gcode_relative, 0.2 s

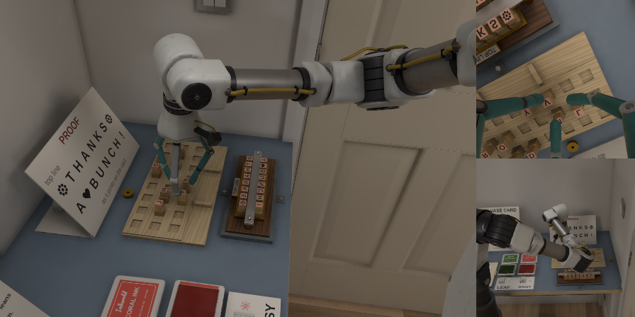R 534 -230 94, 7 -3 -100, 58 82 2, 34, tips 0 -24 200, 20 12 199, -20 11 200. Base. Camera 138 265 691, 36 -68 -64, -86 -50 5

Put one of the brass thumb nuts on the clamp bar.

G91 G1 X56.9 Y9.6 Z-0.3 A0.7 B-0.9 C11.0 S33.5
